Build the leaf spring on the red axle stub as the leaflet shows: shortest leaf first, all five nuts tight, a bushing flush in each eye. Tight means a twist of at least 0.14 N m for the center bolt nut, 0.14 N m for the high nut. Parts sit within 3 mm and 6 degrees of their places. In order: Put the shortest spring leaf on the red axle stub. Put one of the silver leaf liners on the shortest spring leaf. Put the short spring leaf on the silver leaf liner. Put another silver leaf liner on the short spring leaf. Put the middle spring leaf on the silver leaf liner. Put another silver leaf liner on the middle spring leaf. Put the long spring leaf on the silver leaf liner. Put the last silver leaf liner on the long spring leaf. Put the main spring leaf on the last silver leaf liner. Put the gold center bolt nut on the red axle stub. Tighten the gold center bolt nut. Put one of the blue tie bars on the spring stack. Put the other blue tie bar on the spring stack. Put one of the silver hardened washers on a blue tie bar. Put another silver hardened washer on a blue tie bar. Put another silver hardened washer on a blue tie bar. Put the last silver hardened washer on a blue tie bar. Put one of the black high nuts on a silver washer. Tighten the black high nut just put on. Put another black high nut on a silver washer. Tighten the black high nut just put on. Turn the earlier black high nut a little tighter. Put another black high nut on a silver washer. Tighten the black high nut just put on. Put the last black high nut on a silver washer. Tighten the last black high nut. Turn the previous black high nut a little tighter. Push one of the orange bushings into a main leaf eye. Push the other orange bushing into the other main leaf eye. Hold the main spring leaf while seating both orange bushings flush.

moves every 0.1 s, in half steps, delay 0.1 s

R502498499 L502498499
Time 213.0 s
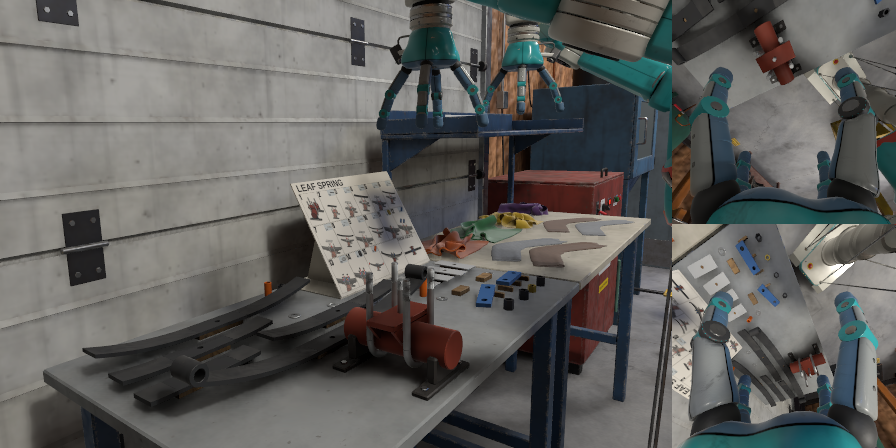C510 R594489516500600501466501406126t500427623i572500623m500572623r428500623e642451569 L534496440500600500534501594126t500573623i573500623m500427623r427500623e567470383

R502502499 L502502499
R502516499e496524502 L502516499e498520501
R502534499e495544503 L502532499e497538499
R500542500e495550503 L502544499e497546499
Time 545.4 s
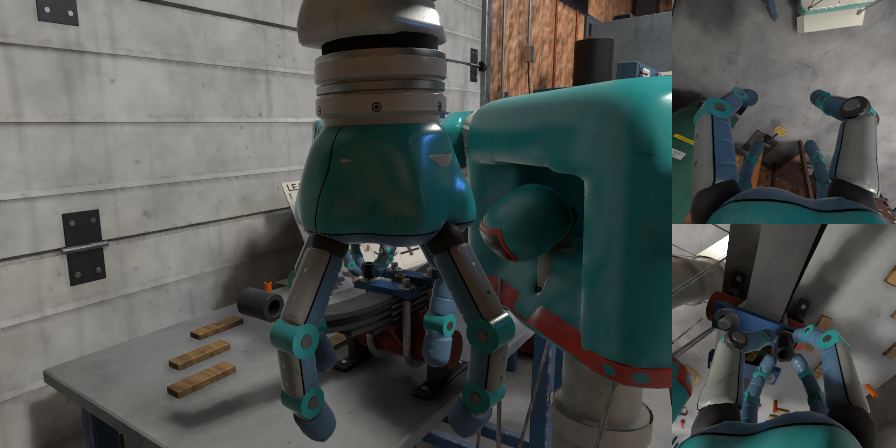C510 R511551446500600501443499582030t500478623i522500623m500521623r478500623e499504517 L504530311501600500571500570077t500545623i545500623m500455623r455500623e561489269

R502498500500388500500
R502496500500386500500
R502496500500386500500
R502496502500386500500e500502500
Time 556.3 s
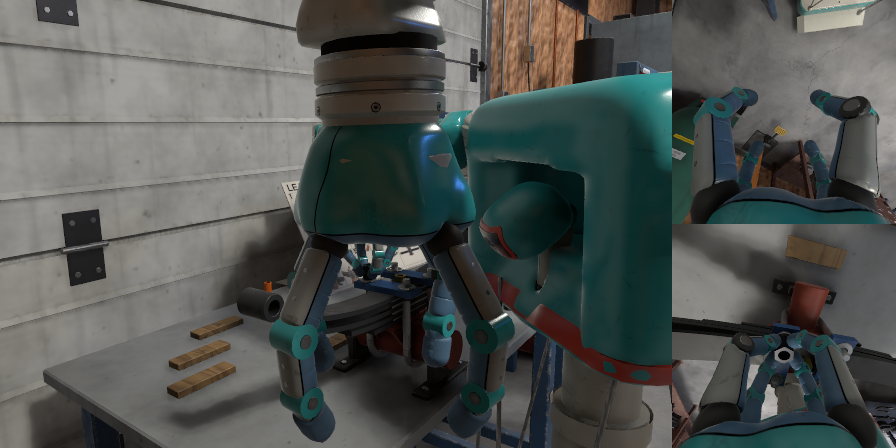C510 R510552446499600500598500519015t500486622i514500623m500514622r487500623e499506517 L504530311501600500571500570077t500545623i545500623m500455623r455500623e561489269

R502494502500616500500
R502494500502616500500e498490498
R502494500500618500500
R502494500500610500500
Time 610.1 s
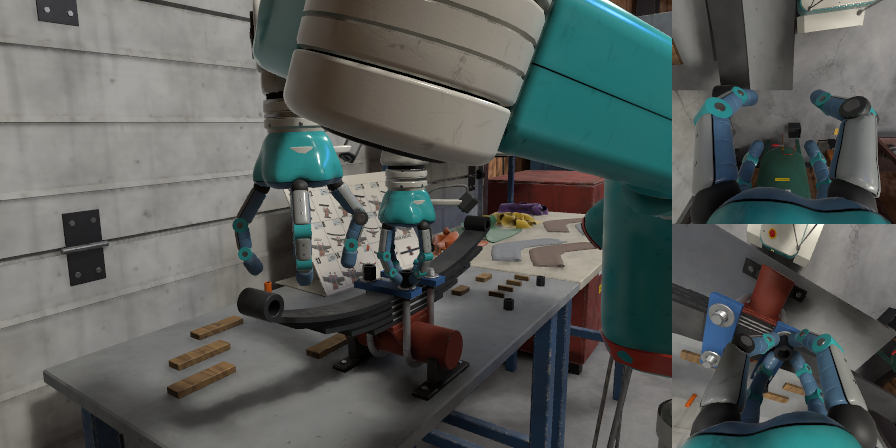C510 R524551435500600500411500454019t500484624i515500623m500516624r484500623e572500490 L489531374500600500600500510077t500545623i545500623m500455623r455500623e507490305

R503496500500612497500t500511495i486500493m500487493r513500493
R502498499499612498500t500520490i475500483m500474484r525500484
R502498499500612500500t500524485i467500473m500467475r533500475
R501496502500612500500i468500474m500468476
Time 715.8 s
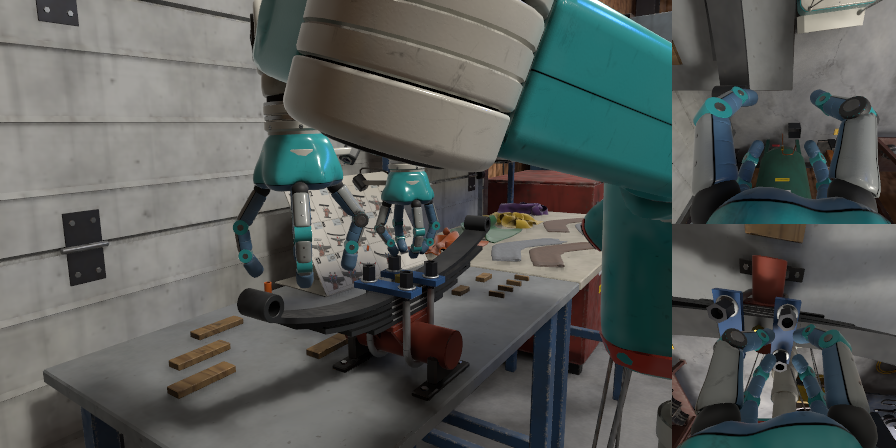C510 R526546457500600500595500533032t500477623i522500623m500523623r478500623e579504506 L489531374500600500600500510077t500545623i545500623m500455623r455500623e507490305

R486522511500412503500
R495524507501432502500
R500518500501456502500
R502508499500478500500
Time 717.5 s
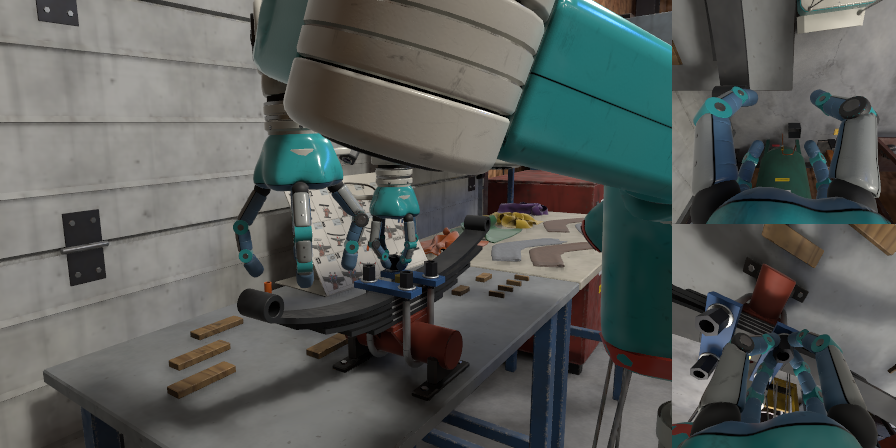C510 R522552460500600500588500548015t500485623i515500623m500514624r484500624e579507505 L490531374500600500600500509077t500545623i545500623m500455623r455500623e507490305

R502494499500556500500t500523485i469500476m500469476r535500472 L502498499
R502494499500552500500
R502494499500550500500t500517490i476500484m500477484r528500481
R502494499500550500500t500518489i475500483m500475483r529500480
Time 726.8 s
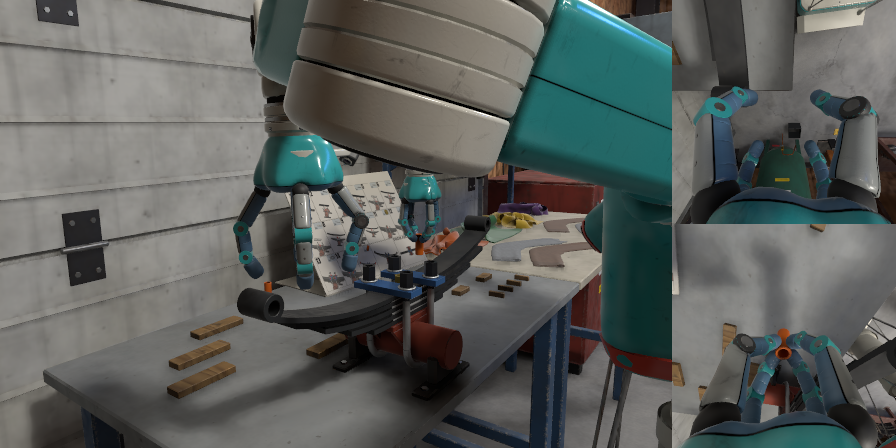C510 R541548509500600500540500408012t500487623i512500623m500512623r487500622e607503533 L489532374500600500600500510077t500545623i545500623m500455623r455500623e507491305

R482416421500492500500e455442467
R484424430500494500500e463436468 L502496499
R489434442500494500500
R493450457
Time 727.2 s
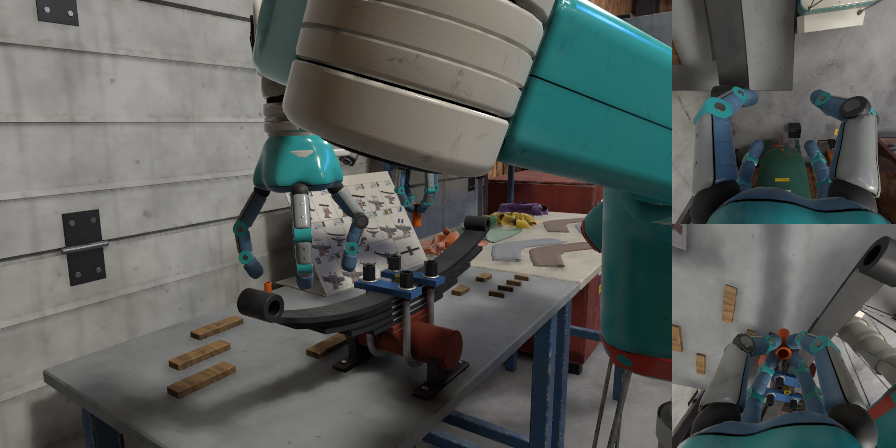C510 R537531493500600501545501411012t500487623i512500623m500512623r487500622e599491526 L490531374500600500600500510077t500545623i545500623m500455623r455500623e507491305

R494468474499498498500e487478485
R497482487e495480491
R501492494
hold
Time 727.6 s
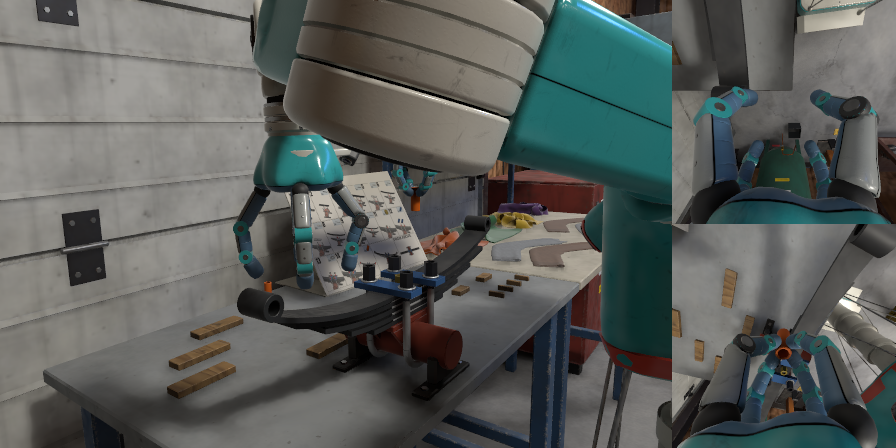C510 R536525487500600500546500411012t500487623i512500623m500512623r487500622e597487524 L490531374500600500600500510077t500545623i545500623m500455623r455500623e507491305

hold
B499500499
B494500491
B484500476
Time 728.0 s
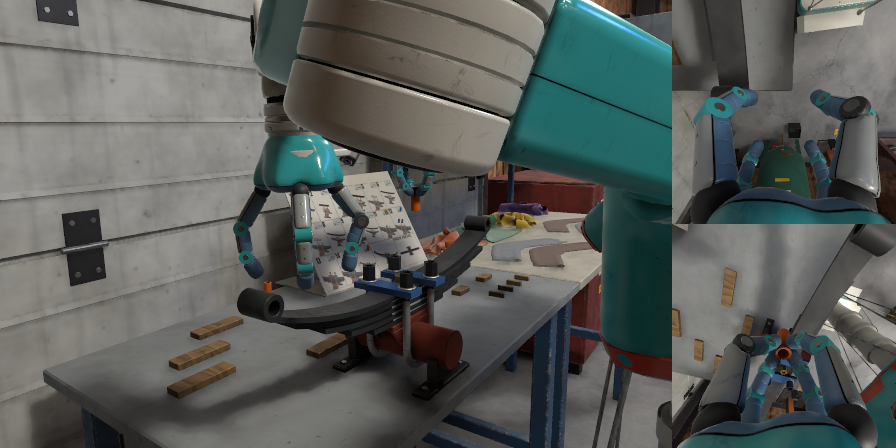C510 R536526487500600500546500411012t500487623i512500623m500512623r487500622e597488523 L490532374500600500600500510077t500545623i545500623m500455623r455500623e507491305

B473501460
R510492496 L507494496 B464500446
L503496500 B457499436
Rt500509495i488499493m500488494r512499494 B454498426
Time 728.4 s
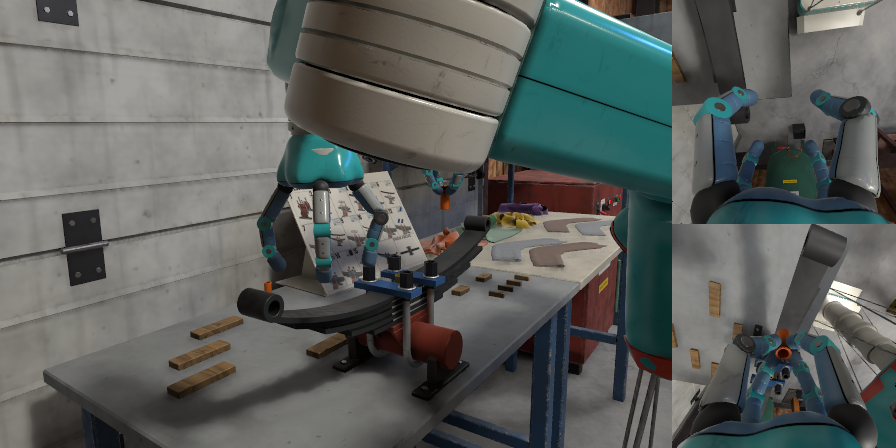C510 R553525487500600500538500407012t500487623i512500623m500512623r487500622e617487518 L496531379500600500600500500077t500545623i545500623m500455623r455500623e507490308

R500498500 L501498501 B455498420
R502498501 B458497418
B465495425
B475494435
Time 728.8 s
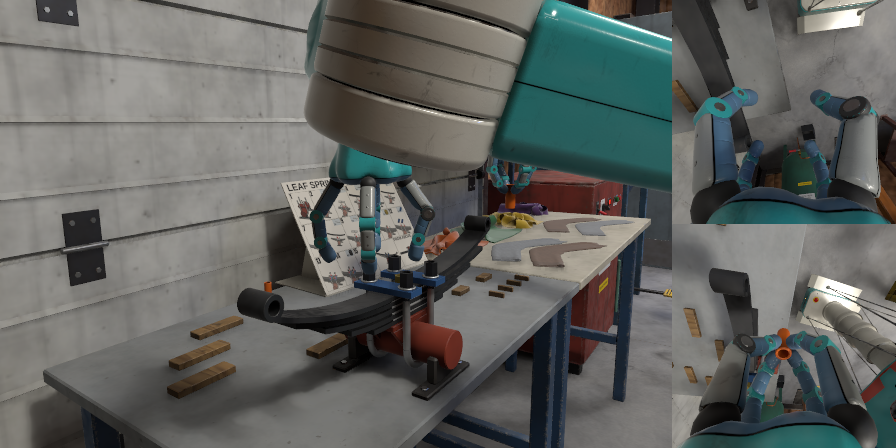C510 R582525483500600500523500403012t500487622i512500622m500512623r487500623e650487503 L509531385500600500599500485077t500545623i545500623m500455623r455500623e508491314

B486493449
R495500504500500500500
L497498501
hold
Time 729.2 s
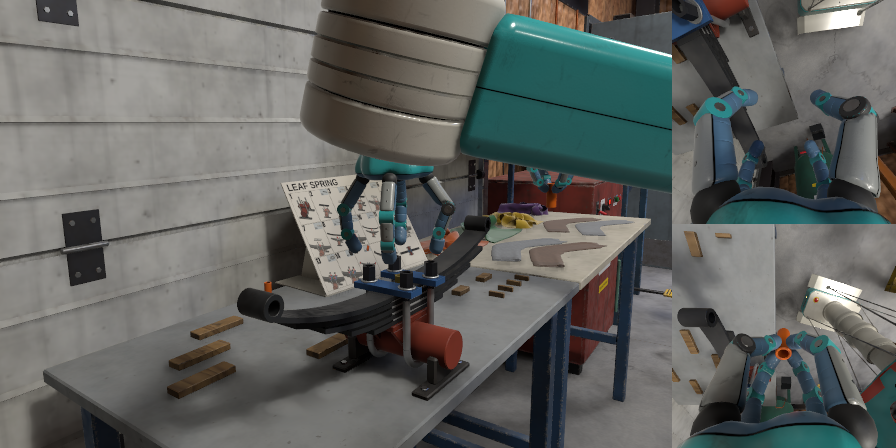C510 R598525484500600500512500401012t500487622i512500622m500512623r487500623e668488496 L515531394500600499597500474077t500545623i545500623m500455623r455500623e506491324

R501494494 L500496491
R503494495
L501498498
hold
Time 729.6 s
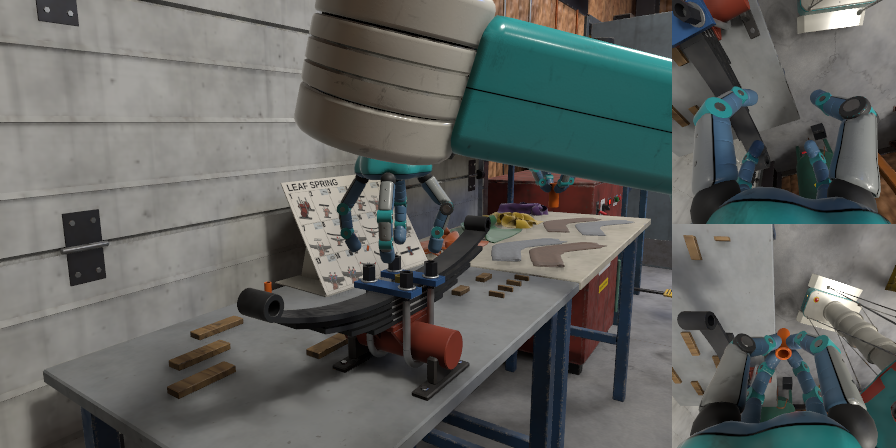C510 R599525483500600500512500401012t500487622i512500622m500512623r487500623e668487495 L515531394500600500596500473077t500545623i545500623m500455623r455500623e506491324

hold
hold
hold
Re505488498 B500500500
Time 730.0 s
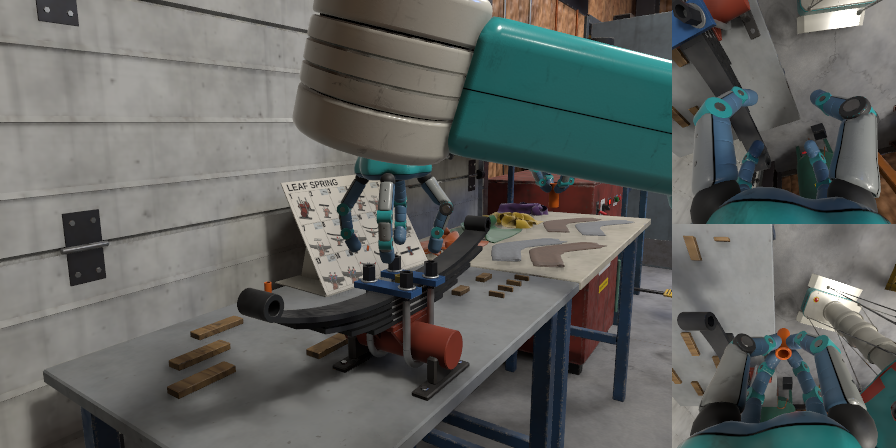C510 R599525483500600500511500401012t500487622i512500622m500512623r487500623e669487495 L515531394500600500596500473077t500545623i545500623m500455623r455500623e506491324

Re508462493
Re509448489
Re506446485
Re505446482
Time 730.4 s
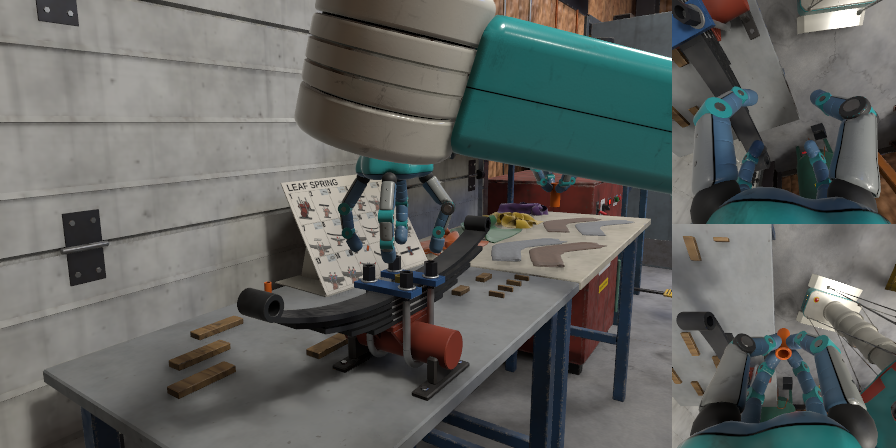C510 R599525483500600500511500401012t500487622i512500622m500512623r487500623e670481493 L515531394500600500596500473077t500545623i545500623m500455623r455500623e506490324

R501496498e503446479
Re502446476
Re499450474
Re497452473
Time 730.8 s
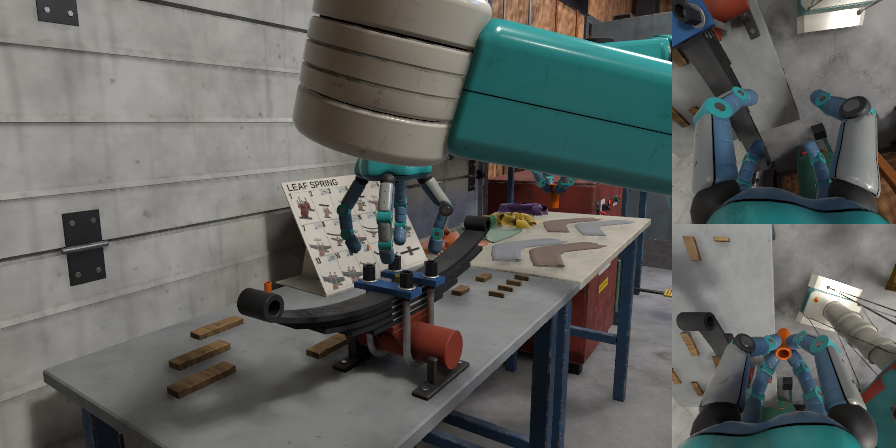C510 R599525483500600500511500401012t500487622i512500622m500512623r487500623e671469489 L514531394500600499596500473077t500545623i545500623m500455623r455500623e506491324

Re493454471
R497500496498496503500e497466477
R495508493493488508500e504496497
R488518489486476517500e516524520
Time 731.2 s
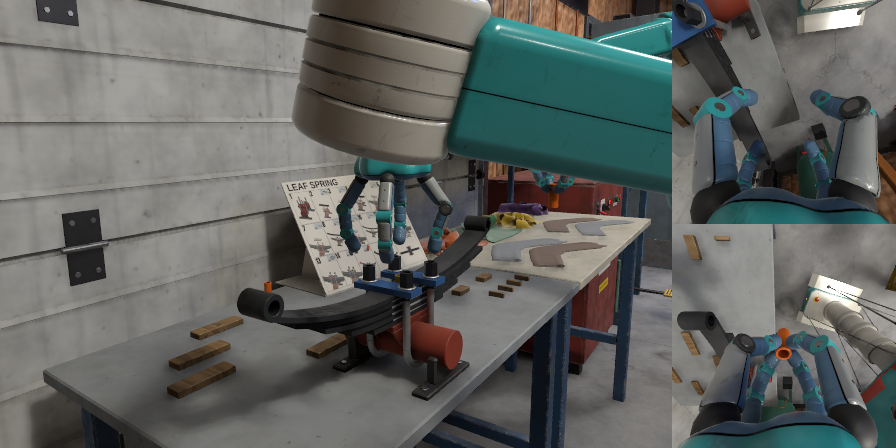C510 R598526483499600499512500401012t500487622i512500622m500512623r487500623e670459483 L514531394500600500596500473077t500545623i545500623m500455623r455500623e506490324

R479530481477462533500e529546537
R471534474472452546500
R469530469469446558500
R468518468471450568500
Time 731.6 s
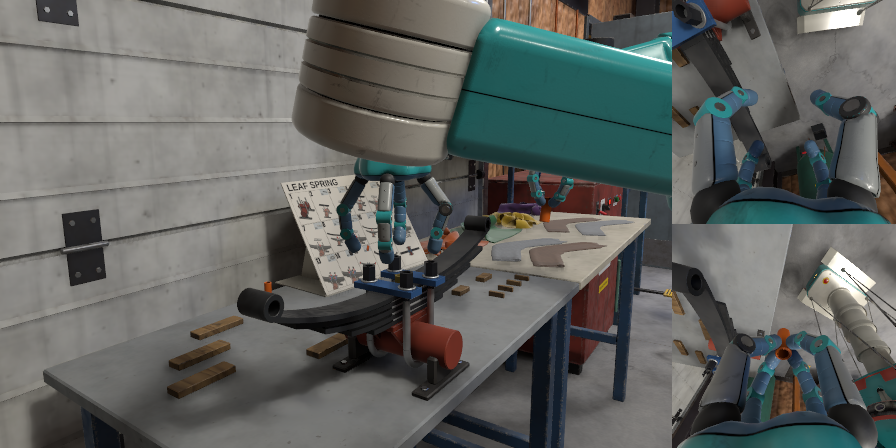C510 R593532479480596481540490409012t500487622i512500622m500512623r487500623e675469490 L514531395500600500596500473077t500545623i545500623m500455623r455500623e506491324

R468504471474458575500r512499494
R469492473479466582500i489499495r512499494
R471480479485480588500
R474472490491496589500
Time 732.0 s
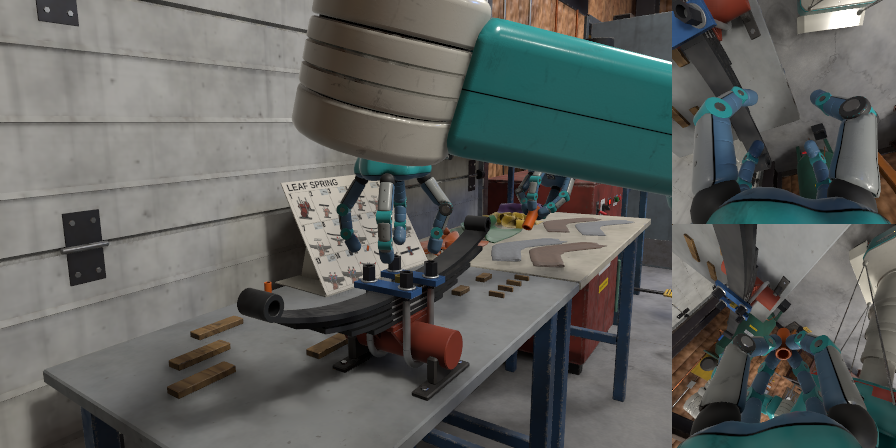C510 R585534471445567451570506429012t500487622i512500622m500512623r487500623e687492500 L514531395500600500596500473077t500545623i545500623m500455623r455500623e506491324

R478468502498514589500
R482472515508534583500
R487484527517552572500
R494494531521558556500
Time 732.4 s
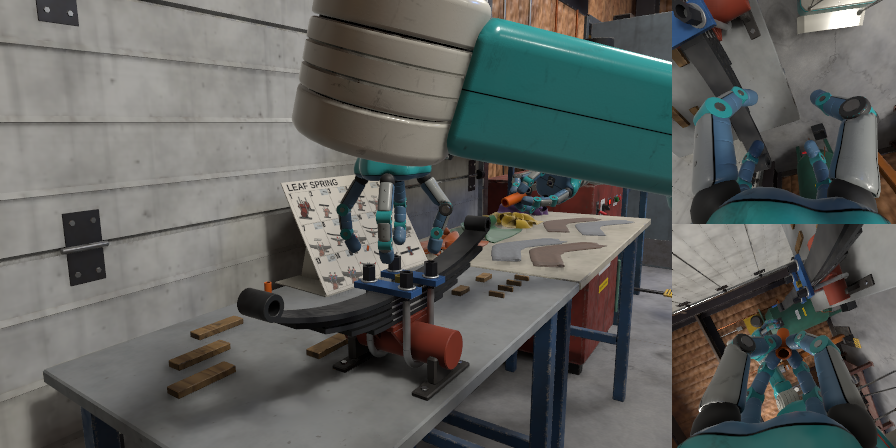C510 R578527473408513462539550423012t500487622i512500623m500512623r487500623e700522499 L514531395500600499596500473077t500545623i545500623m500455623r455500623e506491324

R504506530523558533500e506488501
R509516533522558522500e492490502
R513532537525564509500e484512500
R521548540531572494500
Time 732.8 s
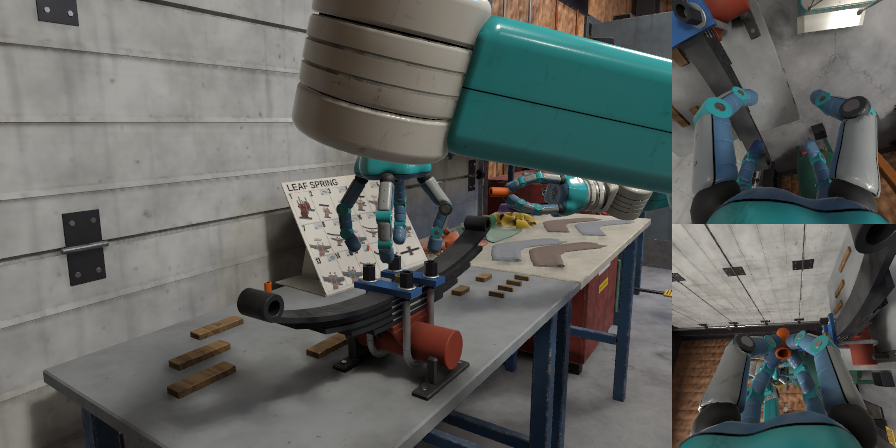C510 R578530482401491506490568427012t500487622i512500623m500512623r487500623e700523499 L514531394500600499596500473077t500545623i545500623m500455623r455500623e506491324

R528556539533574482500
R531556534530566476500
R527546525523552476500e463540488
R519530515515536481500
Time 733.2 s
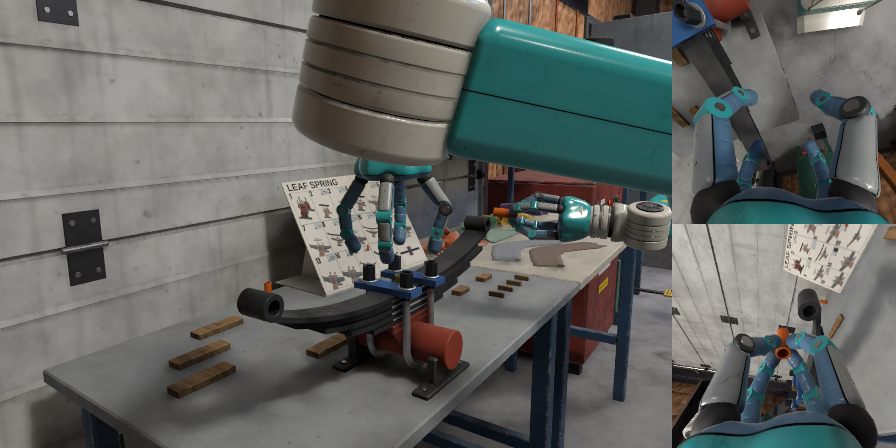C510 R585542491415497552470585456012t500487622i512500623m500512623r487500623e691529497 L514531394500600499596500473077t500545623i545500623m500455623r455500623e506491324

R512514507509520489500
R506504501503508495500
hold
hold
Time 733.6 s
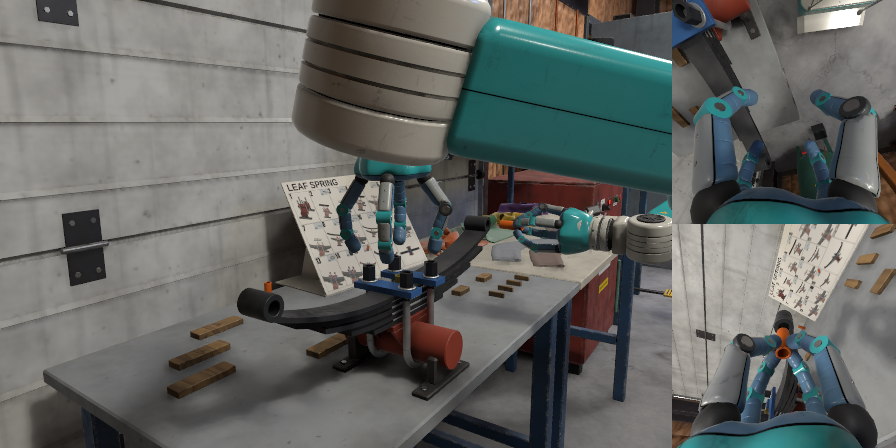C510 R587546493422500563472589465012t500487622i512500623m500512623r487500623e689531497 L514531394500600499596500473077t500545623i545500623m500455623r455500623e506491324

hold
hold
hold
hold
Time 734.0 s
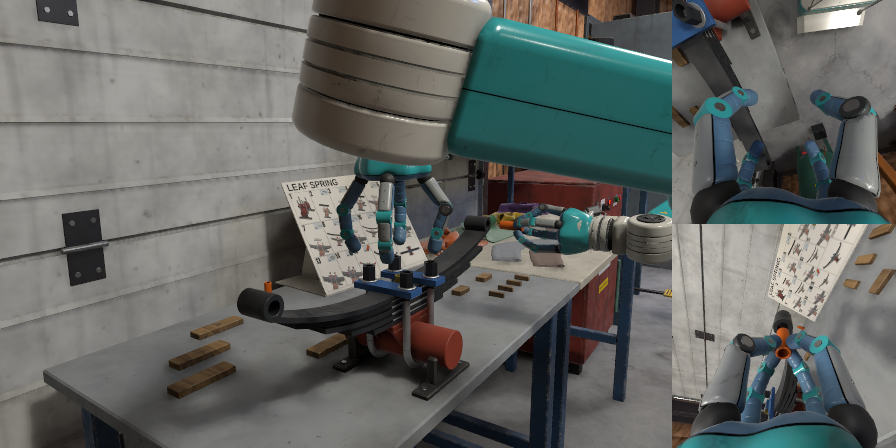C510 R587546493422500563472589465012t500487622i512500623m500512623r487500623e689531497 L514531394500600499596500473077t500545623i545500623m500455623r455500623e506491324

hold
hold
R487496507
R474496513
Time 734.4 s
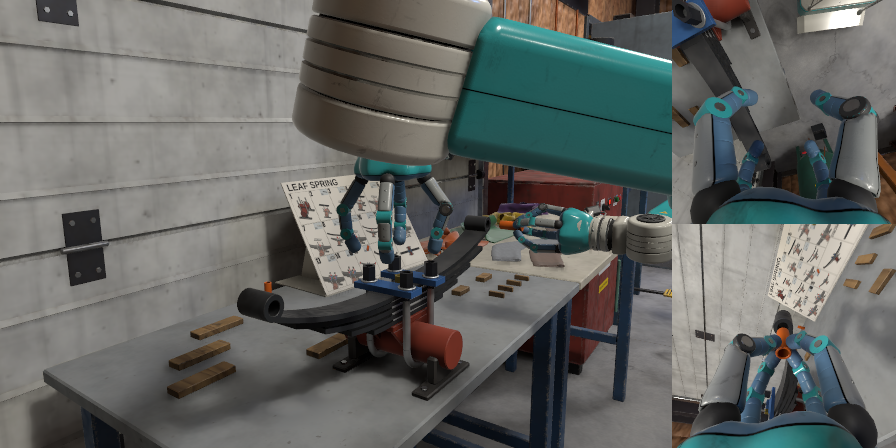C510 R587546493422500563472589465012t500487622i512500623m500512623r487500623e689531497 L514531394500600499596500473077t500545623i545500623m500455623r455500623e506491324

R475496511
R484496507
R495496504
R499496502
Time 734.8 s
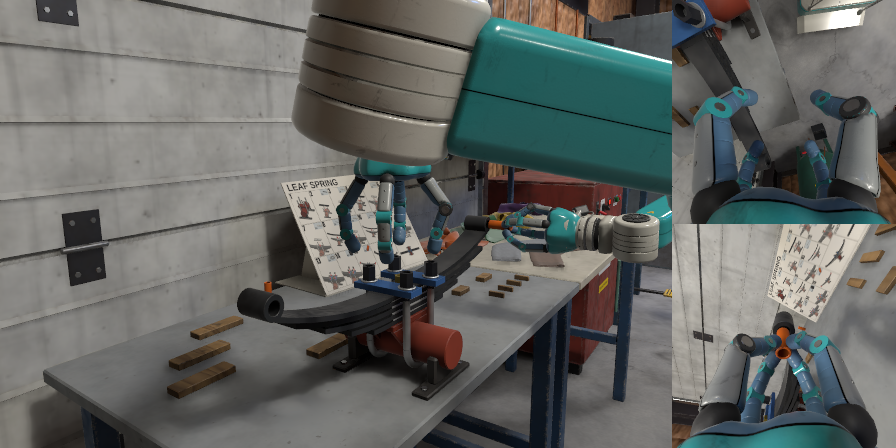C510 R582546495422500563472589465012t500487622i512500623m500512623r487500623e686531496 L514531394500600499596500473077t500545623i545500623m500455623r455500623e506491324

hold
hold
hold
R500496500
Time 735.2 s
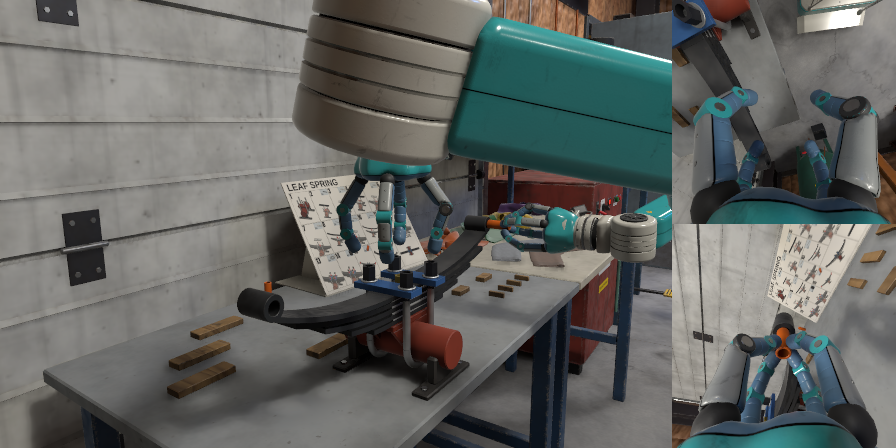C510 R582546496422500563472589465012t500487622i512500623m500512623r487500623e686531496 L514531394500600499596500473077t500545623i545500623m500455623r455500623e506491324

R497498501
R496498500
R494496499
R494496499
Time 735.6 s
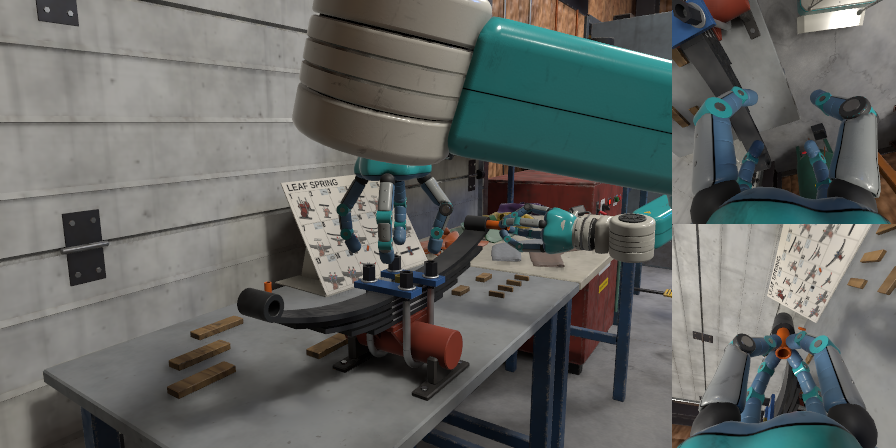C510 R581546496422500563472589465012t500487622i512500623m500512623r487500623e685531496 L514531394500600499596500473077t500545623i545500623m500455623r455500623e506491324

R496496500
R496496502t500508496i488500494m499487494
R495496504
R494496506
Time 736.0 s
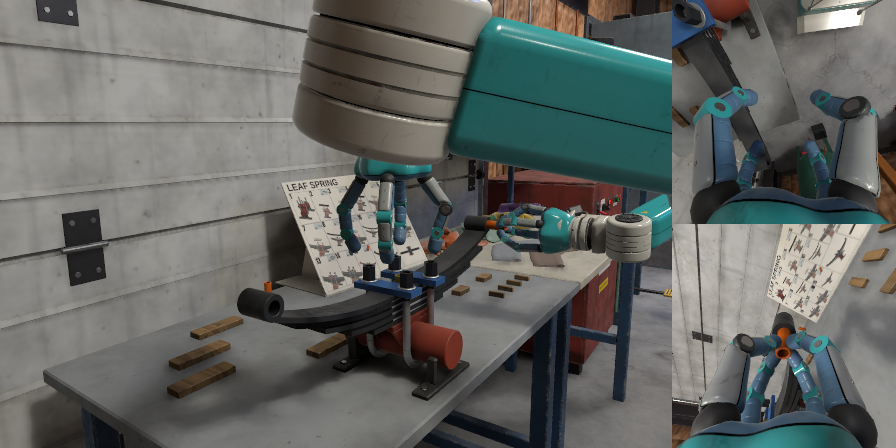C510 R580546496422500563472589465012t500487622i512500623m500512623r487500623e684531496 L514531394500600499596500473077t500545623i545500623m500455623r455500623e506491324

R493496505
R494496503
R494496503m499487493
R494496503
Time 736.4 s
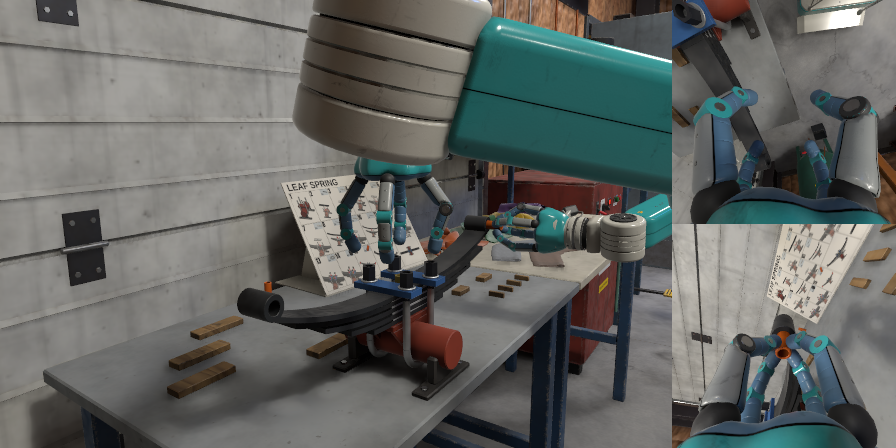C510 R578546498422500563472589465012t500487622i512500623m500512624r487500623e683531496 L514531394500600499596500473077t500545623i545500623m500455623r455500623e506491324

R494496503
R493496505
R491496504
R491496504
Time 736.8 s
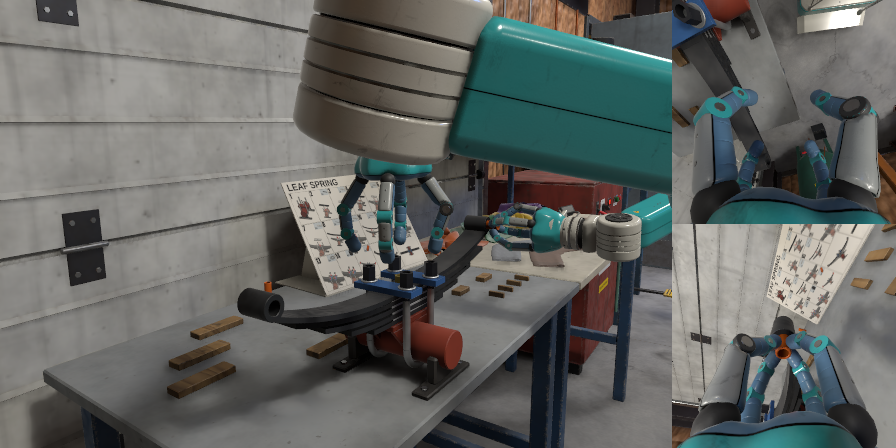C510 R577546499422500563472589465012t500487622i512500623m500512623r487500623e683531496 L514531394500600499596500473077t500545623i545500623m500455623r455500623e506491324

R494496503
R495496502
hold
hold
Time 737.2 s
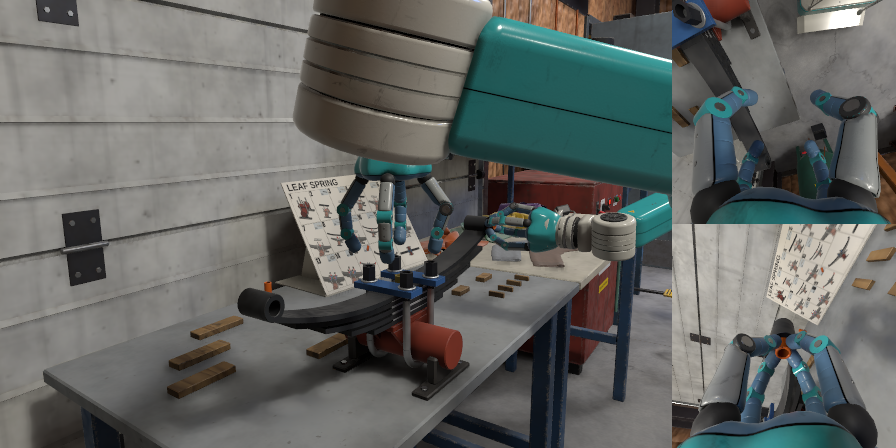C510 R576546500422500563472589465012t500487622i512500623m500512623r487500623e682530496 L514531394500600499596500473077t500545623i545500623m500455623r455500623e506491324

R501498498
hold
hold
hold
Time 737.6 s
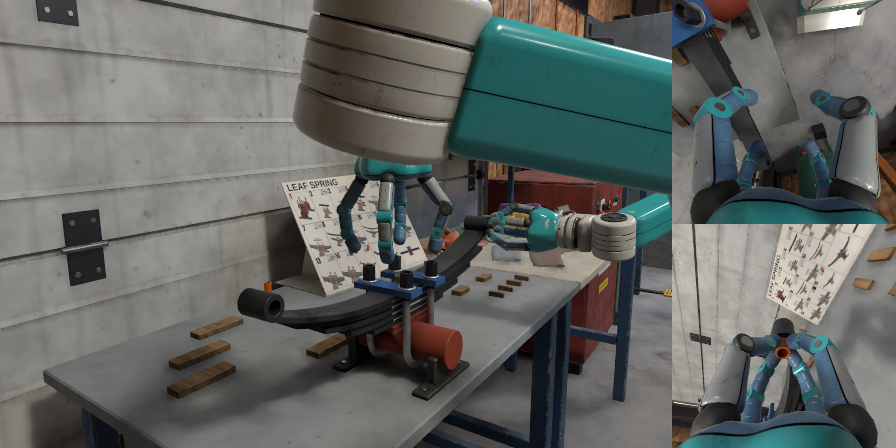C510 R576546500422500563472589465012t500487622i512500623m500512623r487500623e682530496 L514531394500600499596500473077t500545623i545500623m500455623r455500623e506491324

hold
hold
hold
hold
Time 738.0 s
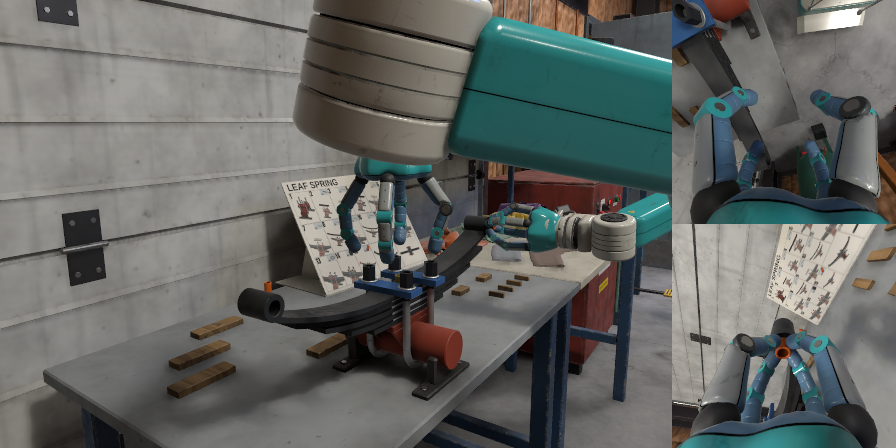C510 R576546500422500563472589465012t500487622i512500623m500512623r487500623e682530496 L514531394500600499596500473077t500545623i545500623m500455623r455500623e506491324

Ri489500494m499488494
Rt500504498i494500497m499494497r506500497
Rt500499500i501500500m500501500r499500500
Rt500498500i502500500m500502500r498500500
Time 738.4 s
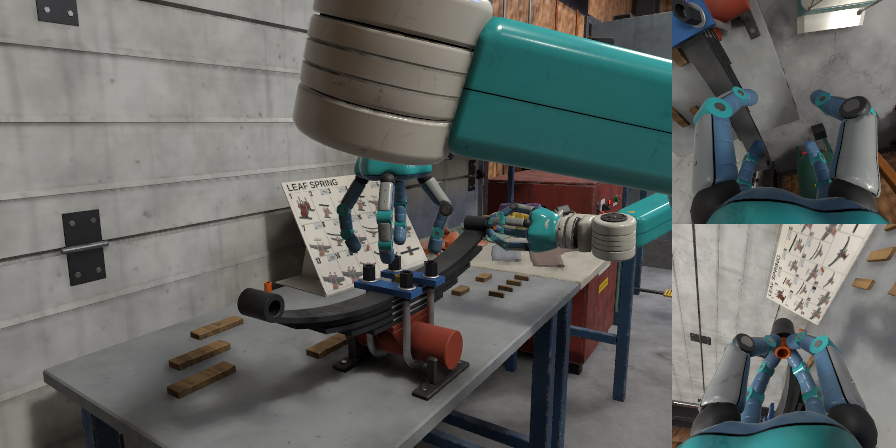C510 R576546500422500563472589465012t500486623i513500623m500512623r487500623e682530496 L514531394500600499596500473077t500545623i545500623m500455623r455500623e506491324

Rt500497500i503500500m500503500r497500500
Rt500497500i503500500m500503500r497500500
Rm500503500
hold
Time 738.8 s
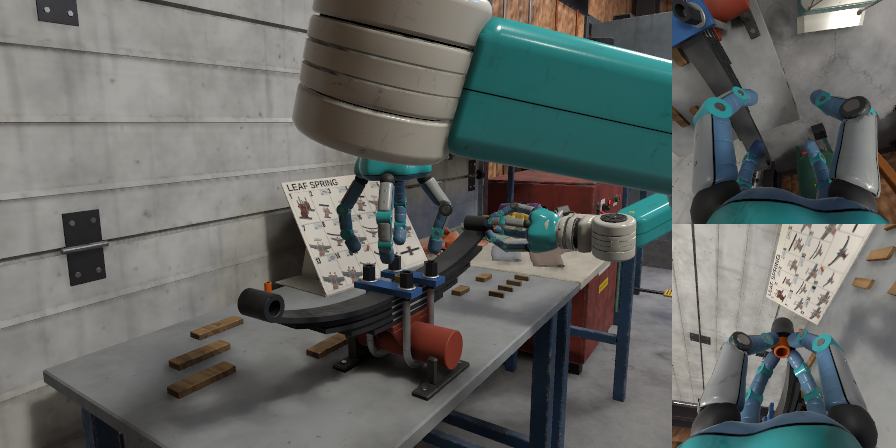C510 R576547500422500563472589465019t500483623i515500623m500515623r484500623e682531496 L514531394500600499596500473077t500545623i545500623m500455623r455500623e506491324

Rt500501500
R506494494t500501500i502500500m500503500
R514494487t500499500m500502500
R517494487t500499500r499500500
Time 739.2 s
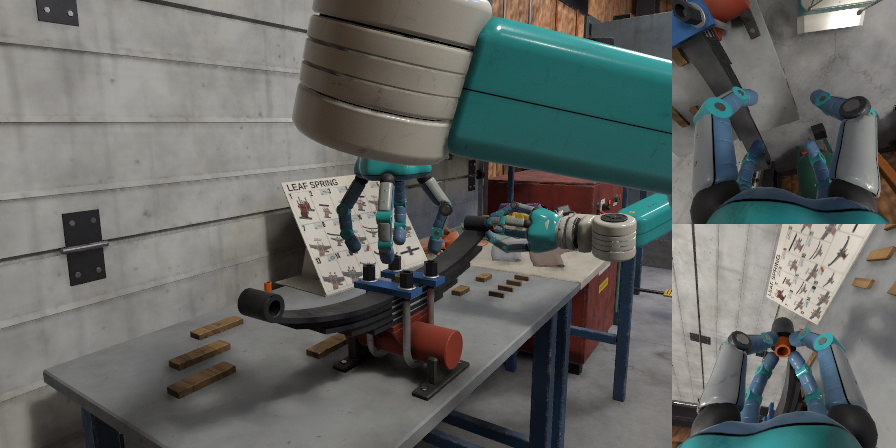C510 R576546500422500563472589465021t500483623i517500623m500517623r482500623e682531496 L514531394500600499596500473077t500545623i545500623m500455623r455500623e506491324

R514496487
R509496492
hold
hold
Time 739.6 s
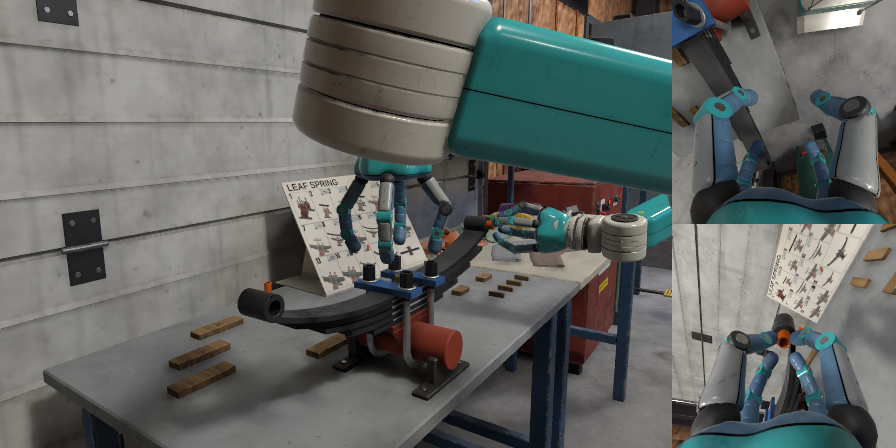C510 R579546497422500563472589465023t500482623i518500623m500518623r482500623e684531496 L514531394500600499596500473077t500545623i545500623m500455623r455500623e506491324

Ri499500500m500499500r501500500
Rt500504500i495500500m500495500r505500500
hold
Rt500504500i495500500m500494500r505500500
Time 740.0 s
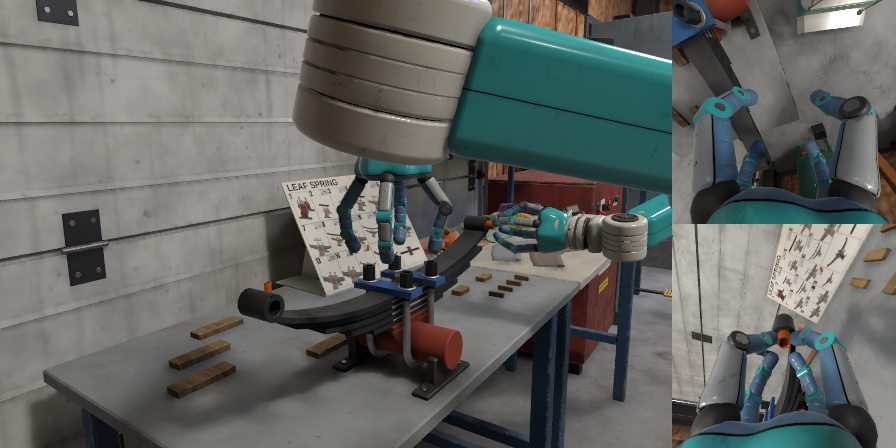C510 R579546497422500563472589465021t500483623i517500623m500517623r483500623e684531496 L514531394500600499596500473077t500545623i545500623m500455623r455500623e506491324

Rt500504500i495500500m500495500r505500500
Rt500501500i499500499m500498499r501500499
Rt500507497i489500495m500489494r511500495
Rt500502500i498500500m500499500r502500500
